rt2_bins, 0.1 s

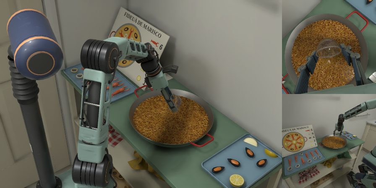R 517 180 925, 38 -21 -90, -50 -87 0, 70. Base. Camera -303 -703 1898, 47 63 -61, 80 -60 0

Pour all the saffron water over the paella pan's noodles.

0 125 120 129 135 140 128 141 128 128 128
